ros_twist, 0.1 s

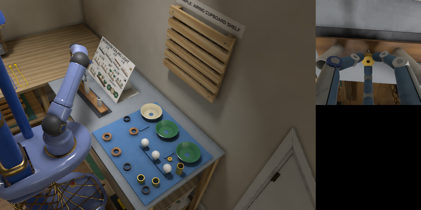R 368 457 82, 0 0 -100, -37 -93 0, 19, tips 0 -18 146, 15 9 146, -16 8 146. Base. Camera -52 -881 1200, 46 54 -70, 81 -58 8

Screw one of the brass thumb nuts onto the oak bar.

twist: {linear: {x: 0.003, y: -0.003, z: -0.093}, angular: {x: 0.00, y: 0.00, z: 0.00}}
gripper: {position: 0.005}
thumb: {thumb_x: 0.000, thumb_y: 0.000, thumb_z: 0.000}
index: {index_x: 0.000, index_y: 0.000, index_z: 0.000}
middle: {middle_x: 0.000, middle_y: 0.000, middle_z: 0.000}
cmd_vel: {linear: {x: 0.000, y: 0.000}, angular: {z: 0.00}}
